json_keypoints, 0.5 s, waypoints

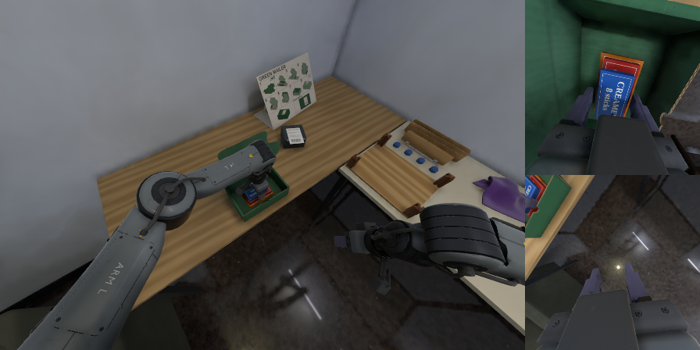R 344 -250 211, 21 12 -97, 0 -99 -12, 44. L 598 27 55, 7 4 -100, -83 -55 -8, 68. Base. Head 0 57. Camera 230 0 757, 54 0 -84, 0 -100 0
{"right": {"points": [319.0, -264.6, 327.3, 344.0, -218.5, 214.7, 343.9, -281.9, 206.9]}, "left": {"points": [590.3, 21.4, 174.5, 561.7, 2.5, 51.4, 634.7, 51.0, 58.3]}, "base": [0.0, 0.0, 0.000], "head": [0.001, 1.000]}

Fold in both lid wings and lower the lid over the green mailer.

{"right": {"points": [319.0, -264.6, 327.3, 344.0, -218.5, 214.8, 343.9, -281.9, 206.9]}, "left": {"points": [576.9, 26.8, 270.7, 551.7, 9.7, 148.4, 615.6, 52.2, 153.5]}, "base": [0.0, -0.2, 0.000], "head": [0.004, 0.999]}
